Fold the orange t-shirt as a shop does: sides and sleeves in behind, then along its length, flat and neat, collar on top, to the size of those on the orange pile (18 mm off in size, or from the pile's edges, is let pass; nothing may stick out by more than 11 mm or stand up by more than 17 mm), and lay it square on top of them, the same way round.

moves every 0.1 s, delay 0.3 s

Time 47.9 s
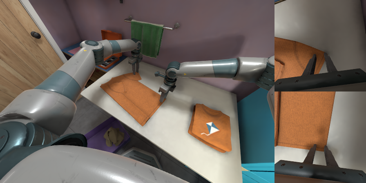C551 R547642348500600500567500574035e615546306 L496642425500600500567500574034e443557359 E518550

L500503498
R500502499500500500495 L499503498500500500494
R500502498
R499502498500500500496 L498503497500500500495
R499502497 L498502496
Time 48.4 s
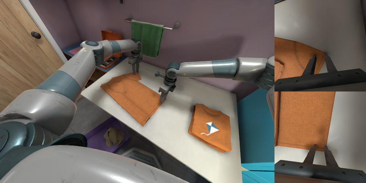C550 R547642348500600500567500574035e615546306 L496642425500600500567500574034e443558359 E518550

R498502497500500499496 L497503496500500501496
R498502496 L497503496
R498502496500500500496 L497502496500500500497
R498502496 L497502496
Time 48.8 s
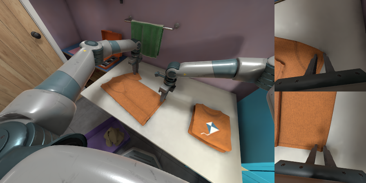C550 R547642348500600500567500574026e615546306 L495642425500600500567500574025e442558359 E518550

R498502496500500500497 L497503496500500500495
R498502496 L497503496
R498502496500500500495 L497502496500500501497
R497502496 L497502496
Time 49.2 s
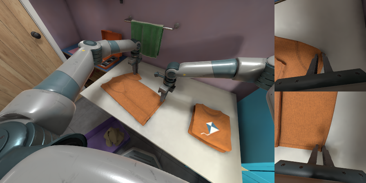C550 R546642347500600500567500574018e615546306 L495642424500600500567500574018e441557359 E518550

R498502496500500500497 L497503496500500500497
R497502496 L497503496
R498502496500499500497 L497502496500500500497
R498502496 L496502496
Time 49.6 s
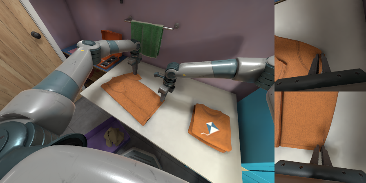C550 R546642347500600500567500574011e615546306 L494642423500600501567499574011e440557359 E518550

R498502497 L497503496
R499503498500500500500
R499502498
hold
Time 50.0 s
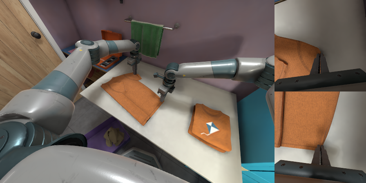C550 R545642346500600500567500574004e615546306 L494642422500600501567499574004e438557359 E518550

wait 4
L499500498
R499501498501500499500 L499497498
R499500498502500498500 L498493498501500499500
R499498498503500497500 L499489497502501498500
R499497498503499497500 L498485497503501497500
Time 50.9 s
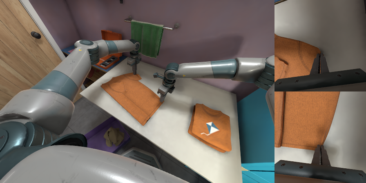C550 R545642345500600500567500574004e614546306 L493642422500600501567499574004e437557359 E518550

R499496497503500497500 L497483495503500497500
R499495498504500497500 L496482495503500497500
R498494497504500497500 L496481494503500497500
R498493497504500496500 L495480493504500496500
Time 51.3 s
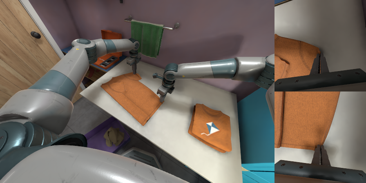C551 R544642345503600502567496574004e614545306 L493640421502600502567497574004e434555359 E518550

R498493496504500496500 L493479491504500496500
R497492495505500496500 L491479488504500495500
R496492495505500496500 L489479487505500495500
R496492494506500495500 L488479485505500495500
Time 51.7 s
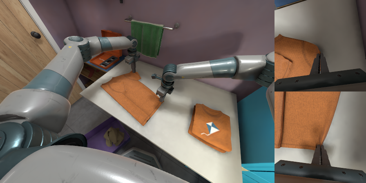C551 R544640344506600506567491574004e612543307 L491635420505600506567492574004e427552358 E518550

R495493493505500495500 L487479483505500495500
R495493493506500495500 L485480481505500495500e465490489
R495493492506500495500 L483481480505500495500
R494492492506500495500 L482483477505500495500
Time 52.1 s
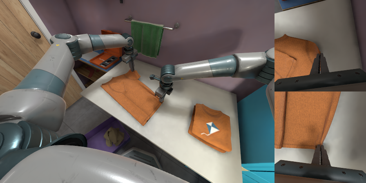C551 R543638343510599512566485573004e610540308 L488628417510599511566485573004e416549355 E518550

R493493491506500494500 L480485476505500495500
R493493491506500494500 L480487475506500495500
R492495490506500494500 L479490474506500495500
R493495490506500495500 L478493474506500494500
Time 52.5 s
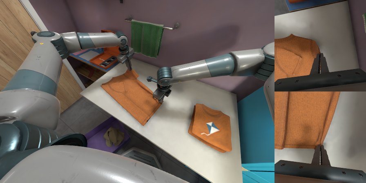C551 R541636341516597518565476572004e606538310 L483622411515597517565477572004e403546351 E518550

R493496490506500495500 L478495474506500494500
R493497490506500495500 L478498474505501494500
R493498491506500494500 L479501474505500495500
R493498491506500494500 L480504476505501495500e467506475
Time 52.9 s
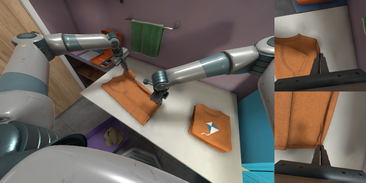C551 R539634339522595524563468570004e601536312 L477619404521595524563469571004e390545344 E518550

R494499491506500495500e476498508 L482506477506500495500e470506474
R494500492506500495500 L483508479506500495500
R495501492506500495500 L484510480506500495500
R495502493505500495500 L486512482505500495500
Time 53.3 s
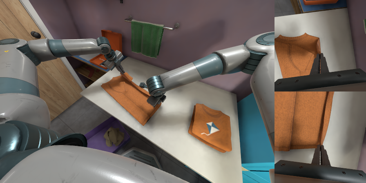C550 R536634336527592530561460568004e595535315 L470619396526592529561461568004e378548336 E518550

R496502494505500495500 L487514484505500495500
R497502494505500495500 L490515486505500495500
R497503495505500496500 L491515488505500496500
R498503495505500496500 L493515490504500496500
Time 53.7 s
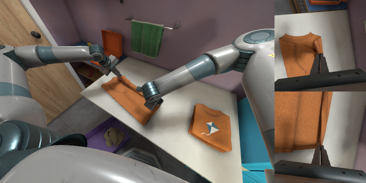C550 R535634334532588536559452565004e587535317 L464622390531588535559453566004e369550328 E518550

R498504496504500496500 L494515491504500496500
R499503497504500496500 L495515493504500496500
R499503498504500497500 L496514494504500497500
R500503498504500497500 L498513495504501497500
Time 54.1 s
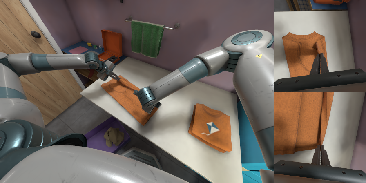C550 R534635333536584540556446563004e582536319 L461628386535585539557447563004e363553322 E518550

R500503498503500497500 L498512496503500497500
R500503498503500498500 L499511497503500497500
R500502499502500498500 L499509498
R500501499502500499500 L500506498502500499500
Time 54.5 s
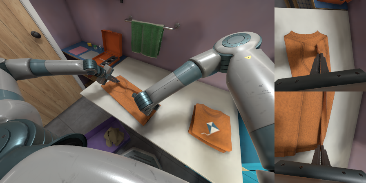C550 R533636332539581543554442560004e577538320 L460632385539582543555442561004e360556319 E518550

hold
hold
L501499499
hold
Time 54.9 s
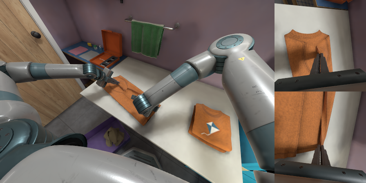C550 R533637332541579545553439559004e575539321 L459636384541580545553440559004e359558317 E518550

hold
hold
hold
L501499500
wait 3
L501498499
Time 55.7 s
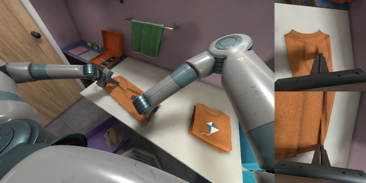C550 R533637332541579546553439559004e574539321 L460636384541579545553439559004e359558318 E518550

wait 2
R501498498 L500498498
L499497497501500499500
R500498498 L498497496
R499498497 L497497495
L497498494
R499498497 L496498494
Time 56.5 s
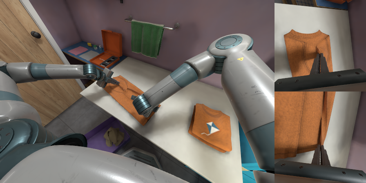C550 R533637332541579546553439559004e574539321 L460636384541579545553439559004e359558317 E518550

R499499497 L497499494
R499499497500500500510 L497499495500500500510
R498499496499500501505 L498499496499500501505
R497498496 L497498496498500502508
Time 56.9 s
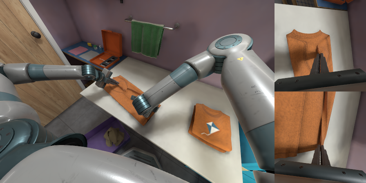C550 R533637331541579546553439559004e574539321 L458636383542579546553438559004e358558316 E518550

R497498495497500503500 L497498496497500503500
R496497494497500503509 L498497495497500504505
R496497494496500504500 L497497495496500504500
R496497493496500504505 L497497494496500504505
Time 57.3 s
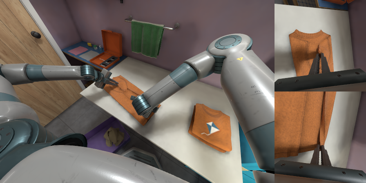C550 R532637331541579545553439559008e574539321 L457636382541579545553439559012e357558315 E518550

R496497494495500504500 L497497495496500504500
R496497494495500504505 L497497495496500504505
R496498494496500504500 L497497495495500504500
R496498494496500504503 L497497495496500504503
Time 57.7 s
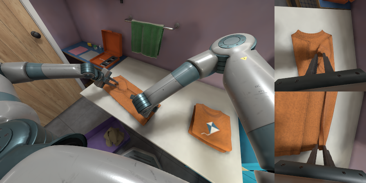C550 R530636329538583542555444562022e576539320 L456635381538583542555444561022e358557316 E518550

R496498494496500504500 L497497495496500504500
R496498494 L498497495497500503500
R498499495498500502500
hold
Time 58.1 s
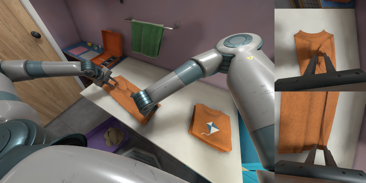C550 R529636328534586538557449564030e579538320 L455635380534586538558449564030e359556317 E518550

L500499499499500501500
hold
hold
hold
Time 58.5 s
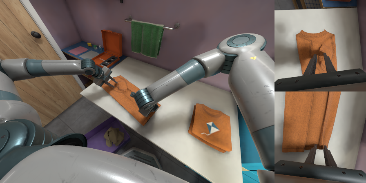C550 R528635326532588535559452566030e580538320 L454634379532588535559452565030e359555317 E518550

hold
R501496500 L502496499
R501493502499500501500 L503492500
R502489504 L505488502
R502486505e507487497 L506486503
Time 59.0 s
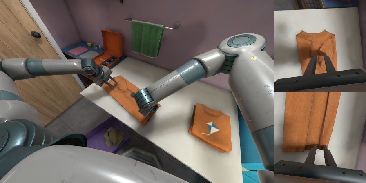C550 R528635326532588535559453566030e581538319 L454634379531588535559453566030e359555318 E518550

R504485507e505486496 L508484505
R505484509 L509484507e507492510
R507486512 L512486510
R509488515 L515488513501499500500
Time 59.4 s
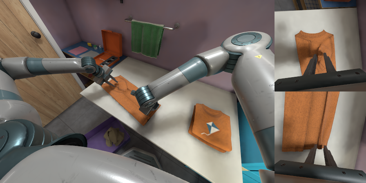C550 R528633327531589534559454566030e582536319 L455632379531588535559453566030e360554319 E518550

R511491518 L518492515
R513495520 L520495517
R513499521 L520500517
R513503520 L519504516
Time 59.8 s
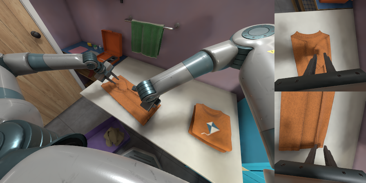C550 R530629331531589534559454566030e585532317 L459627383531588535559453566030e363552322 E518550

R512507518 L518508513
R510510515 L515509511
R508511512 L513511508
R506511510 L511512506
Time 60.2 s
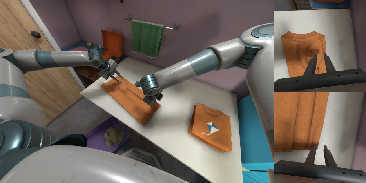C550 R534628338531589534559454566030e589531316 L464627388531588535559453566030e368552328 E518550

R505510507 L509511504
R503510504 L506509502
R500507500 L502506498
R497505496 L498504493
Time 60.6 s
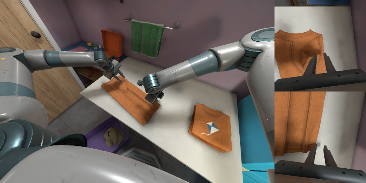C550 R536631342531589534559454566030e591534316 L469631391531588535559453566030e372553332 E518550

R495503493 L494502490
R493502491 L491501488
R493502490 L490500488
R492502490 L490500487
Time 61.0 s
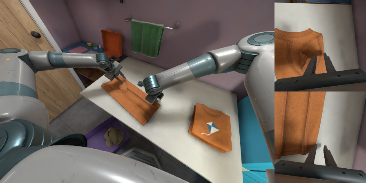C551 R537634343531589534559454566030e591536316 L470633392531588535559453566030e373555333 E518550

R492502489e490500503 L490500487
R491502489e490500503 L489500486
R491501488 L488500485
R490500488 L488500485
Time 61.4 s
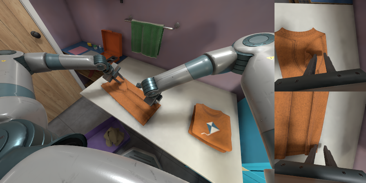C550 R534635341531589534559454566030e589537317 L467634388531588536559453566030e370555330 E518550

R490500487 L488500485e489496489
R490500487 L488500485e490496489
R490501487 L487500484e490498488
R490501487501500499500 L487500483
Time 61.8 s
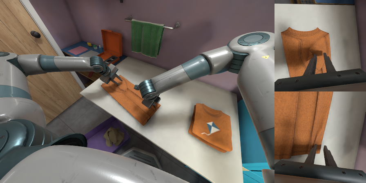C550 R531635338531589534559454566030e586537318 L463634384531588536559453566030e367555326 E518550

R489502486 L487501483
R489501486 L487501483
R490499487500500500500 L487501484
R491497488499500501500 L487500484
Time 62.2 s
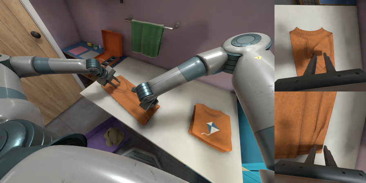C550 R528636334531589535559453566030e582538319 L459635380531588536559453566030e363555322 E518550

R492495490498500502500 L488498485
R493493491497500503500 L489496486499500501500
R494491492497500504500 L490493488498501502500
R496489493496500504500 L491490490497500502500
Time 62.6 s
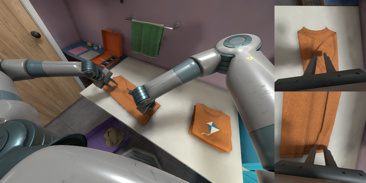C550 R525636330532588535559453566030e578539320 L455635375531588536559453566030e359555317 E518550

R497488494496500504500 L491488492496500503500
R497487495495500504500 L492487493496500504500
R497487495495500505500 L493487495495500505500
R497488496495500505500 L494487496496500505500
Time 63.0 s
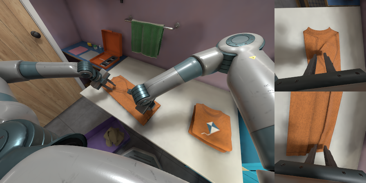C550 R523634328528590532560457567030e579538320 L451634371530589534559454566030e356554313 E518550

R499491497 L496490497496500503500
R500495498498500502500
R500497499
hold
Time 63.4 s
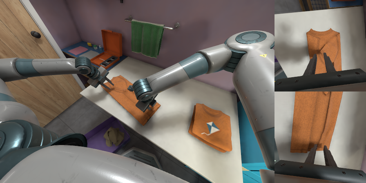C550 R522630327524593527562464569030e584536319 L449630370526592530561460568030e356553313 E518550

hold
hold
hold
hold
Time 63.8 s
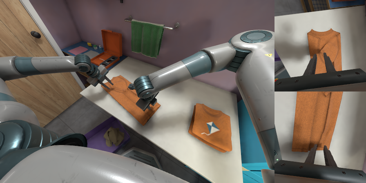C550 R521629326522594525563466570030e585535318 L448629369525593528562462569030e356552313 E518550

R502500499
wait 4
R499498502500503501500 L499499500500496500500
R497497506499505502500 L497498501499492500500
R495496510499508503500 L496498502497489500500
R494496511499509503503 L495497503496487500503
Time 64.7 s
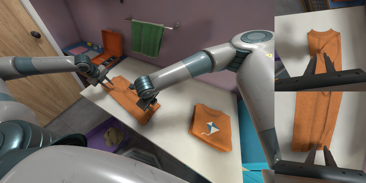C550 R522629326522594525563466570030e585535318 L448629369525593528562462569030e356552313 E518550

R493496513499511503500 L494497504496485500500
R493496514499512503500 L493497504496484500500
R492496515499513504500 L492497504495483500500
R492496516499513504500 L492497504495482500500
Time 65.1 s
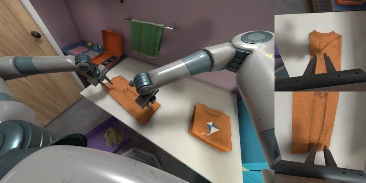C550 R520628329522595523568468566030e585536318 L447629370523593528555464576033e357552314 E518550

R491496517499513505500 L492497504495481500500
R491495518499514505500 L492497505495480500500e506496509
R490495519499515505500 L492497505495480500500e507496509
R490494519499515505503 L491497505494479500503e507496509
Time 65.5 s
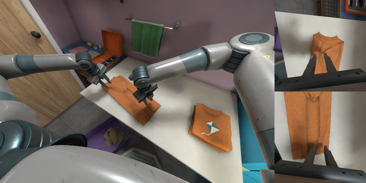C550 R518627334521596518578472556033e584537318 L444628372518595527540468586033e358552315 E518550

R489495520499515505500 L491497505494478500500e507497508
R489494520499515505500 L490497505494478500500
R489495521499516505500 L491497505494478500500
R490494520499516505500 L491497504494478500500
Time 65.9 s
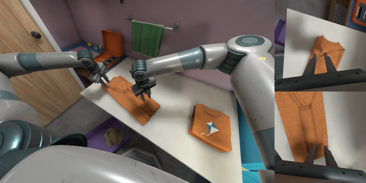C550 R515627340519597514587477544036e583539319 L442628374512596524520473594036e359551318 E518550

R490494521499516505500 L491496505494477500500
R489494521499516506500 L491496505494477500500
R489494521499516505500 L491496505494478500500
R489495520499516505503 L491497504494478500503
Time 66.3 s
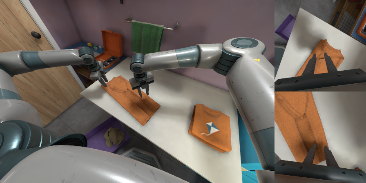C550 R511626347516598509594482529036e581541320 L439628375507598520497480598036e361551320 E518550

R489494519499515505500 L492497504494479500500
R490495519500515505500 L492497504494479500500
R490495518500514505500 L493496504494480500500
R491495518499514505500 L493496503495481500500
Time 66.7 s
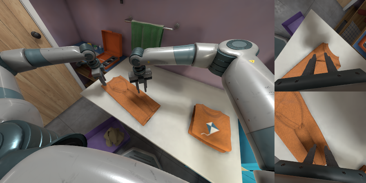C550 R507624354511599505599488512038e578542320 L436627377503599515473487595039e362551321 E518550

R491495517499513504500 L493496503495482500500e506495505
R491494516499513504500 L493497503496482500500
R492495515500512504500 L494497503496483500500
R492495514500511504500 L495497503496484500500
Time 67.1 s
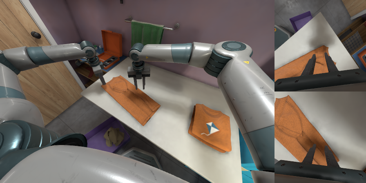C551 R504623360507600502600493496039e575544321 L433627379501600508452493587039e364551323 E518550

R493496513500510503500 L495497502496486500500
R494496512499509503500 L496497502496488500500
R496497508 L497498500497491500500
hold
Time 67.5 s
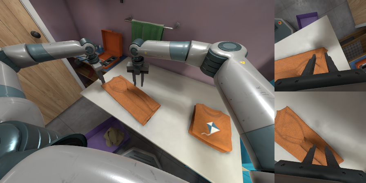C551 R501621365503600501598497483039e573544321 L431625380500600504436497577039e365548324 E518550

hold
hold
hold
hold
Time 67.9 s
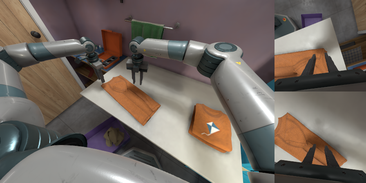C551 R500620368500600499597499475039e570545321 L430625381500600500428500569039e366548325 E518550

hold
R502499499501501500500 L502499500 B500500501
R503499498 L504498500500501500500 B500500502
R505499498 L506498501 B500500504
R508499498500501500500 L508498502501502500500 B500500506
R510499499500502500500 L510499503 B500500507
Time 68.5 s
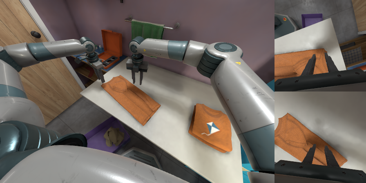C551 R500620368500600500597500475039e571545321 L430625381500600500428500569039e366548325 E518550

R513499499 L513499504501502500500 B500500509
R514499498500503500500 L516499504500503500500 B500500510
R516499497500503500500 L518498505500503500500 B500500512
R518498497500504500500 L520498506500504500500 B500500514
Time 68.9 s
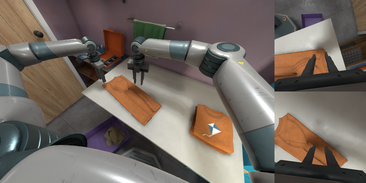C551 R502620368500600500596500473039e573545321 L432625382500600501429500570039e367548327 E518550

R521498497500504500500 L522498507500504500500 B500500516
R523498497500504500500 L524499507500504500500 B500500516
R524499496500504500500 L527499507500504500500 B500500517
R526499496500505500500 L529499507500504500500 B500500519
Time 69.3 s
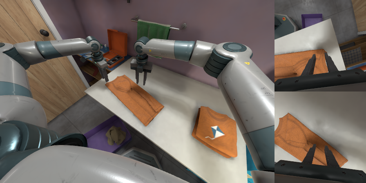C551 R507620368500600500595500470039e577545320 L437625384500600500431500573039e371548331 E518550

R527499495500505500500 L531499508500505500500 B500500521
R529499495500506500500 L533499507500506500500e527498520 B500500521
R530499494500506500500 L534499508501506500500e530497521 B500500522
R532499494500506500500e525498492 L536498507501506500500 B500500523
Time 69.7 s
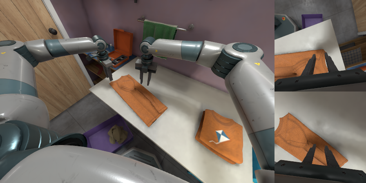C551 R514620367500600500594500465039e584544318 L446625386500600500435500576039e377548336 E518550

R533499493500506500500e526498491 L537498507501506500500 B500500524
R533499492500506500500e527498490 L539498507500506500500 B500500524
R533499491500506500500e527497489 L540499507500506500500 B500500525
R534499490500507500500e528498488 L541499506500507500500 B500500525
